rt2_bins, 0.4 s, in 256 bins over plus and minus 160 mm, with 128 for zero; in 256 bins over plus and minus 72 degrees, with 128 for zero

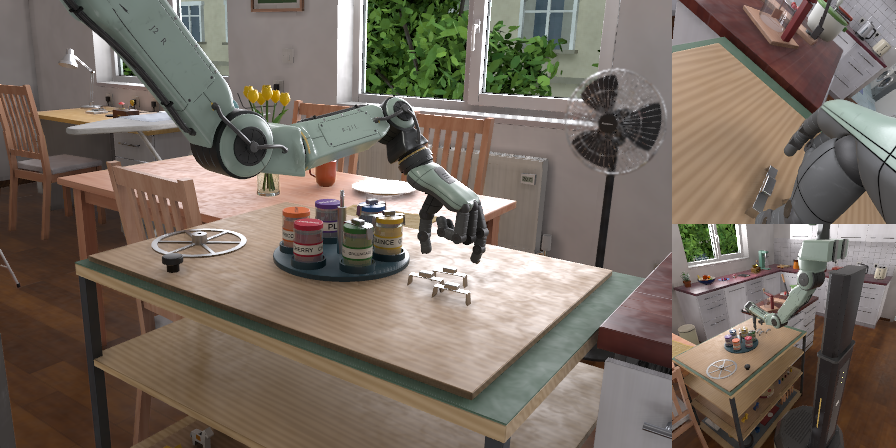R 706 -180 78, 0 0 -100, 19 -98 0, 51, tips 20 8 148, 19 104 150, 8 52 89, -13 48 79. Base. Camera -305 -811 457, 71 65 -27, 67 -74 1

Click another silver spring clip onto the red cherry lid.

0 127 128 104 128 128 128 157 128 133 128 128 123 128 128 128 128 128 128 128 128 128 128
